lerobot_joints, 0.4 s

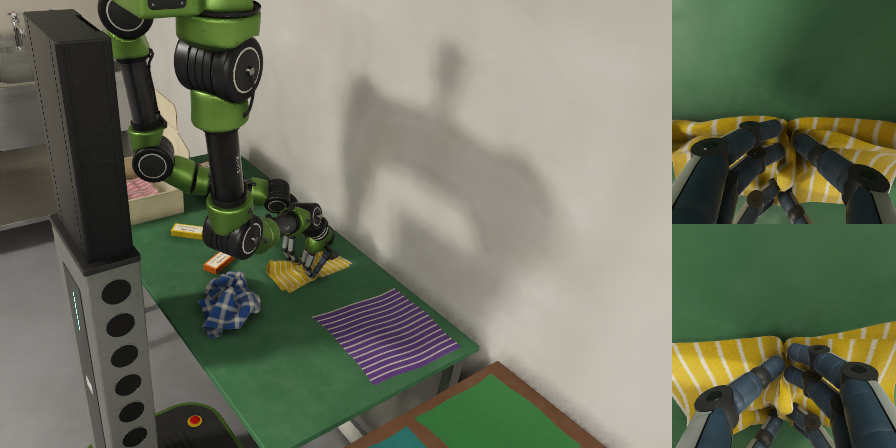R joints -26 0 76 -16 -37 -146, 476 -30 19, 0 11 -99, -100 -6 0, 0, tips 0 -8 147, 12 12 147, -12 7 148. L joints -26 -1 77 -22 -40 -136, 471 47 19, 1 -11 -99, 100 6 0, 8, tips 0 17 146, 12 -10 147, -12 -5 147. Torso joints 842. Base. Camera -410 -1186 1071, 54 66 -52, 80 -59 9
{"right_j1.pos": -26.3, "right_j2.pos": 0.4, "right_j3.pos": 75.7, "right_j4.pos": -16.0, "right_j5.pos": -37.4, "right_j6.pos": -145.6, "right_grip.pos": 0, "right_thumb_x.pos": 0.0, "right_thumb_y.pos": -8.0, "right_thumb_z.pos": 146.8, "right_index_x.pos": 11.5, "right_index_y.pos": 11.7, "right_index_z.pos": 147.1, "right_middle_x.pos": -11.5, "right_middle_y.pos": 6.5, "right_middle_z.pos": 148.1, "left_j1.pos": -25.7, "left_j2.pos": -1.2, "left_j3.pos": 77.4, "left_j4.pos": -21.8, "left_j5.pos": -39.7, "left_j6.pos": -136.1, "left_grip.pos": 6, "left_thumb_x.pos": 0.0, "left_thumb_y.pos": 17.0, "left_thumb_z.pos": 146.0, "left_index_x.pos": 11.5, "left_index_y.pos": -10.4, "left_index_z.pos": 146.5, "left_middle_x.pos": -11.5, "left_middle_y.pos": -5.1, "left_middle_z.pos": 147.0, "t1.pos": 842.4, "forward.pos": 0.0, "left.pos": 0.0, "turn_left.pos": 0.0}

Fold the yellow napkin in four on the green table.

{"right_j1.pos": -26.3, "right_j2.pos": 0.5, "right_j3.pos": 75.1, "right_j4.pos": -16.0, "right_j5.pos": -37.1, "right_j6.pos": -145.6, "right_grip.pos": 0, "right_thumb_x.pos": 0.0, "right_thumb_y.pos": 6.9, "right_thumb_z.pos": 139.8, "right_index_x.pos": 11.5, "right_index_y.pos": 1.0, "right_index_z.pos": 143.2, "right_middle_x.pos": -11.5, "right_middle_y.pos": -6.4, "right_middle_z.pos": 142.3, "left_j1.pos": -25.7, "left_j2.pos": -1.0, "left_j3.pos": 76.7, "left_j4.pos": -22.0, "left_j5.pos": -39.5, "left_j6.pos": -135.9, "left_grip.pos": 1, "left_thumb_x.pos": 0.0, "left_thumb_y.pos": 16.8, "left_thumb_z.pos": 146.0, "left_index_x.pos": 11.5, "left_index_y.pos": -3.0, "left_index_z.pos": 146.8, "left_middle_x.pos": -11.5, "left_middle_y.pos": -0.1, "left_middle_z.pos": 147.0, "t1.pos": 841.9, "forward.pos": 0.1, "left.pos": -0.1, "turn_left.pos": 0.0}
